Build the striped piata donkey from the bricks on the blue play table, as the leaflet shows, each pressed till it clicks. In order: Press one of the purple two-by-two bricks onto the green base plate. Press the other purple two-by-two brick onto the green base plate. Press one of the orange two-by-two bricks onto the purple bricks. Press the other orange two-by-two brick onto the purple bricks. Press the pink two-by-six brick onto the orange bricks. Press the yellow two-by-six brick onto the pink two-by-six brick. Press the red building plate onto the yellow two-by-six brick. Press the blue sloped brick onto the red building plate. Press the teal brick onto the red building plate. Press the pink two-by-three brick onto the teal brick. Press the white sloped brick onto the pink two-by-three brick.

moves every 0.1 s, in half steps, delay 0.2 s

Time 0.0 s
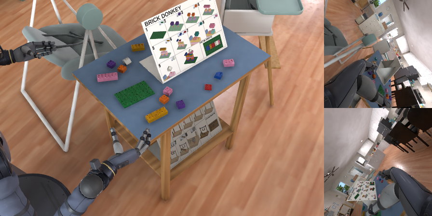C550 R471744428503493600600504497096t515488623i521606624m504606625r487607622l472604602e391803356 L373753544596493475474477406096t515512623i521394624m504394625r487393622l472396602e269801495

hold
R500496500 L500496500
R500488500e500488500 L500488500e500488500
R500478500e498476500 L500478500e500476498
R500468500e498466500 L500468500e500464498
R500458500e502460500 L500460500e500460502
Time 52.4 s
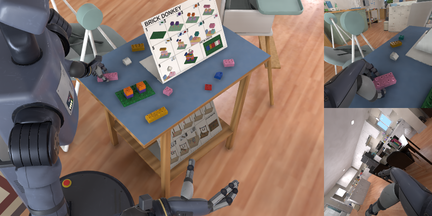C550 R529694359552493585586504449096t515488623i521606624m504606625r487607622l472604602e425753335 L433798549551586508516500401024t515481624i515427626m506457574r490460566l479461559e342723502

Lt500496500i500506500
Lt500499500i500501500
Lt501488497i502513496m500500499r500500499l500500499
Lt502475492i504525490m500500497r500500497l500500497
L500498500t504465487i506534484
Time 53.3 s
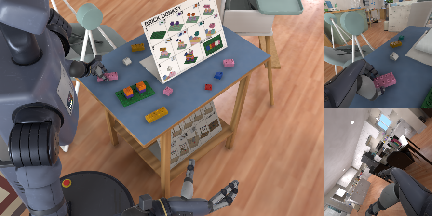C550 R529694359552493585586504449096t515488623i521606624m504606625r487607622l472604602e425753335 L433796549551586508516500401015t515475624i515436625m506457571r490460563l479461557e341722502

L566442450500480500500m500500497r500500497l500500498e544570478
L580454440500476500500e574602466
L589468436500474500500t503466487m500500497r500499497l500500498e602614463
L593480435500474500500e618604484
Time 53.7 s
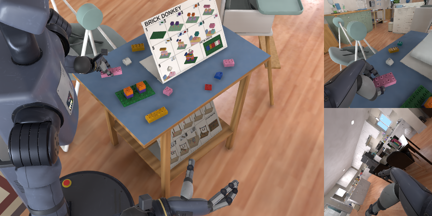C550 R529694359552493585586504449096t515488623i521606624m504606625r487607622l472604602e425753335 L441784542550586513526500403014t515475624i515435625m507456567r490460560l479459554e345728501

L587496436500478500500e619582504
L575510446500482500500m500499498r500499499l500499499e607560506
L551524464500488500500e569536497
L526532481
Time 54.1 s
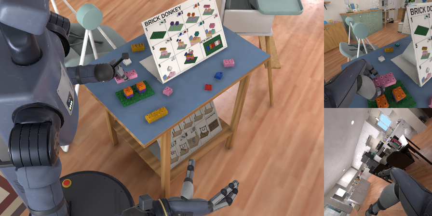C550 R529694359552493585586504449096t515488623i521606624m504606625r487607622l472604602e425753335 L459779529546586523544500410014t515475624i515435625m507456565r490459557l479459552e368749497

L507522494r499499499
L502508500
L500502500498500500500
hold
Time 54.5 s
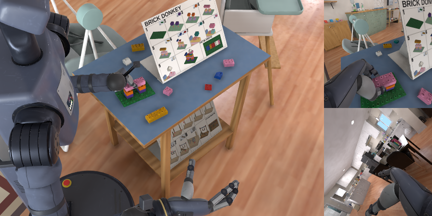C550 R529694359552493585586504449096t515488623i521606624m504606625r487607622l472604602e425753335 L466784524545586526549500413015t515475624i515435625m507455563r490458556l478458551e378754495

hold
L498504500
L497508503500498498500
L499508502
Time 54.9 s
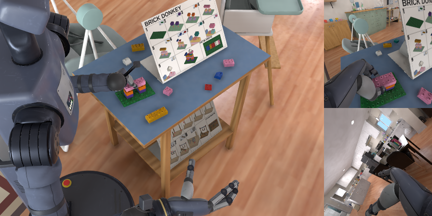C550 R529694359552493585586505449096t515488623i521606624m504606625r487607622l472604602e425753335 L467784524545586525549500413015t515475624i515435625m507455563r490458556l478458551e378754495

L500506500
L500506500
L500508500
L500514500e501500510
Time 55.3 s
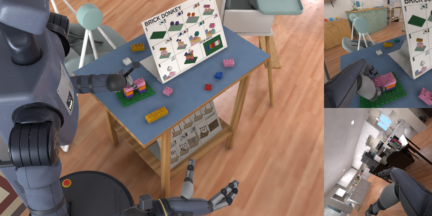C550 R529694359552493585586504449096t515488623i521606624m504606625r487607622l472604602e425753335 L466786524545586525549499413015t515475624i515435625m507455563r490458556l478458551e377754495

L500520500e501498518
L500526500
L500532500
L500536500
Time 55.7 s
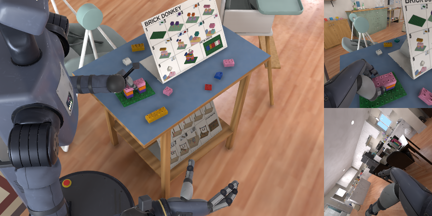C550 R529694359552493585586504449096t515488623i521606624m504606625r487607622l472604602e425753335 L466787524546585526549499413015t515475624i515435625m507455563r490458556l478458551e377754497

L500536500
L502534501
L502530500
L502516500
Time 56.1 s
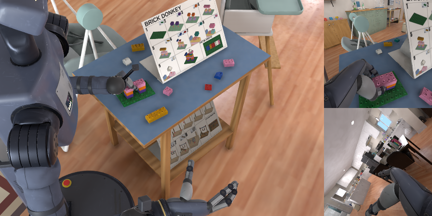C550 R529694358552493585586504449096t515488623i521606624m504606625r487607622l472604602e425753335 L466788524547584526549500413015t517476624i515436625m507455563r489458556l478458551e377753497

L502502500
L502500500
L502500500
hold
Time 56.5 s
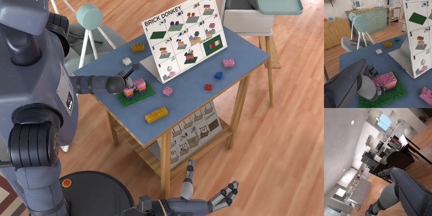C550 R529694359552493585586505449096t515488623i521606624m504606625r487607622l472604602e425753335 L466788524546585525549499413015t517476624i515436625m507455563r489458556l478458551e377754497

hold
Lt502474491i504525490r500499500
L500500500t501491498i502509498r500499500
Lt500501500i500499500r500500499
Lt500502500i500498500r500501500
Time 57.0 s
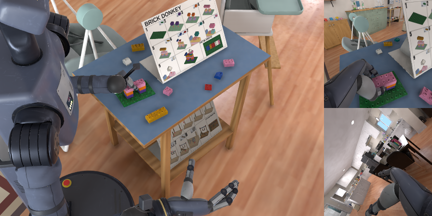C550 R529694359552493585586504449096t515488623i521606624m504606625r487607622l472604602e425753335 L466788524545585525549499413016t516476624i515436625m507455563r490457556l478458551e377754496

Lt500503500i500497500
Lt500503500i500496500
Lt499507500i500491500m500501505r500501504l500501501
L500498500t499501500i500495500m500502507r500501503l501502505
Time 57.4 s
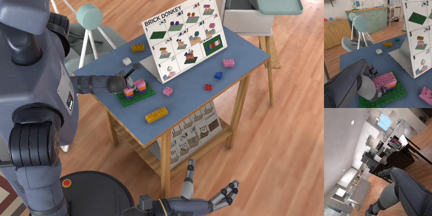C550 R529694359552493585586504449096t515488623i521606624m504606625r487607622l472604602e425753335 L466788524545586525549499413020t516479624i515433625m507455563r490458556l478458551e377754496

L500484498t499507500i500489500m500501509r500501507l500501504e504500507
L500466494t500506500l500501503e506502507
L509458471503500495500t500506500i500493500m500499504l500500502e516508490
L522460443506498490500i500497500r500500502e524514467
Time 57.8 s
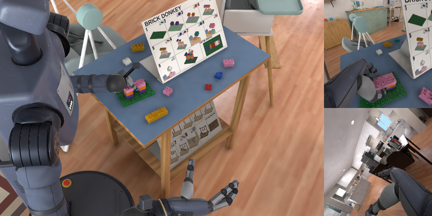C550 R529694359552493585586505449096t515488623i521606624m504606625r487607622l472604602e425753335 L466785524545586525549499413030t515484624i515423625m507457571r490460561l478460555e377754497

L540478424511496485500r500500502l501500502e536518454
L556500420513496480500r500500502e547520449
L563528426506496490500l500500502e559522448
L562548435495496505500r500500501e573520448
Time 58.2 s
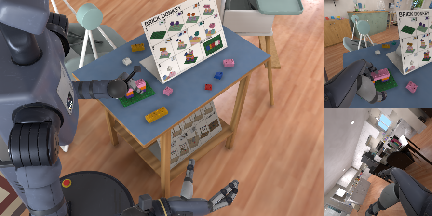C550 R529694359552493585586504449096t515488623i521606624m504606625r487607622l472604602e425753335 L472779511552580530551500414037t515489624i515418625m507456574r490460565l478460557e383756491

L551550433489496515500l500500501e571512449
L539540428488498518500m500500501e570508467
L528526439491500515500e556506486
L519518462496500507500e539504498
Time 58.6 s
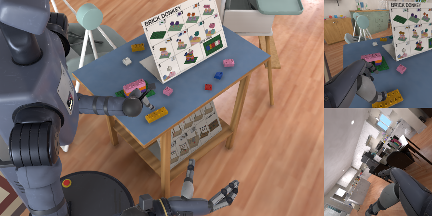C550 R529694359552493585586504449096t515488623i521606624m504606625r487607622l472604602e425753335 L484788496547583530554500416037t515489624i515418625m507456574r490460566l478460559e397760480

L511512481e519502503
Le507500504
hold
hold
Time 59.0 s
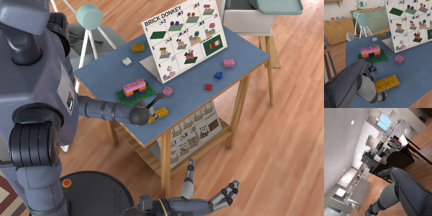C550 R529694359552493585586505449096t515488623i521606624m504606625r487607622l472604602e425753335 L488792488543586528554500416037t515489624i515418625m507456574r490460566l478460559e406761478

L503510503t500497500i500503500
L508520508t500495500i500505500
L513524509t500495500i500505500
L512524507t500496500i500505500
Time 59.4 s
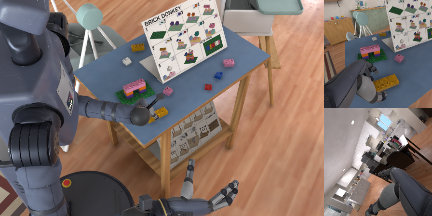C550 R529694359552493585586504449096t515488623i521606624m504606625r487607622l472604602e425753335 L488793489543586528554500416035t515488624i515419625m507456574r490460566l478460559e406761479

L510520506t500496500i500505500
L505512505i500505500
L503506503t500496500i500505500
Lt500496500i500505500
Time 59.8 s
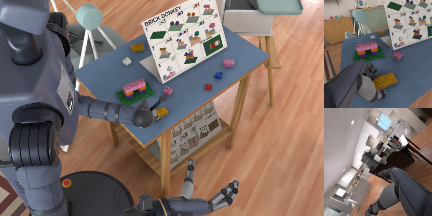C550 R529694359552493585586505449096t515488623i521606624m504606625r487607622l472604602e425753335 L491798490543586528554500416027t515483624i515426625m507456574r490460566l478460559e408761479

L500500500t500496500i500505500
Lt500496500i500505500
Lt500496500i500505500
Lt499496500i500505500
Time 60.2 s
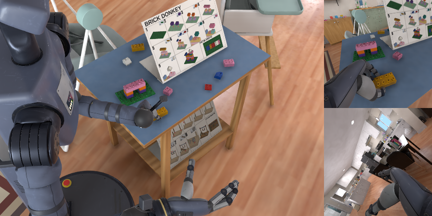C550 R529694359552493585586504449096t515488623i521606624m504606625r487607622l472604602e425753335 L491798491543586528554500416020t515478624i515432625m507456574r490460566l478460559e408761479

Lt500494499i501506499m500500499
Lt501481495i503519494m500500497r500500497l501500498
L500498500t503469489i505530487
L495486505t504466487i506532485m500500497r500500497l501500497
L489474515t504465486i505534484m500500497r500500497
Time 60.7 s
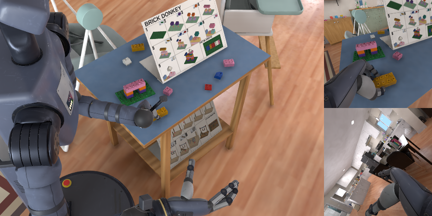C550 R529694359552493585586504449096t515488623i521606624m504606625r487607622l472604602e425753335 L491798491543586528554500416016t515476624i515434626m507456573r490460566l478460559e408761479

L470472537500502500500t504466487m500500497r500500497l501500498
L452472554m500500497r500500497l500500498e450496546
L442464564500502500500m500500497r500500497l500500498e440492557
L441454569500504500500
